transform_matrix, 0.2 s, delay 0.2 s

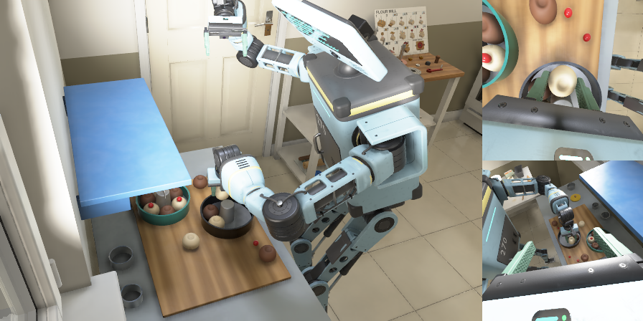R 420 -195 520, 3 82 -57, 100 -3 1, 110. L 443 6 93, 1 -31 -95, -100 0 -1, 50. Base. Camera 611 1079 1052, -16 -78 -60, -99 16 6
right matrix: 0.008 0.999 0.032 0.420 0.569 -0.030 0.821 -0.195 0.822 0.012 -0.569 0.520; gripper: 0.110
left matrix: -0.001 -1.000 0.007 0.443 -0.950 -0.001 -0.311 0.006 0.311 -0.007 -0.950 0.093; gripper: 0.050
base: 0.000 0.000 0.000

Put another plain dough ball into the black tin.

right matrix: 0.007 0.999 0.032 0.420 0.569 -0.030 0.822 -0.195 0.822 0.012 -0.569 0.520
left matrix: 0.003 -1.000 0.007 0.443 -0.950 -0.005 -0.312 0.007 0.312 -0.006 -0.950 0.077; gripper: 0.049
